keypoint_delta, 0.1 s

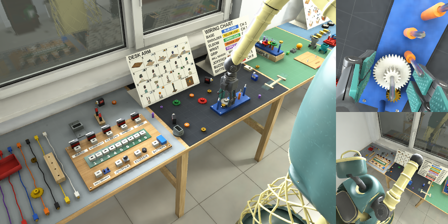R 328 974 1203, 0 100 0, 65 0 -76, 61. Base. Camera 1017, 0 66 75, 100 0 0

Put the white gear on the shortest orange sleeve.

R500500500497500504503500497 B500500500
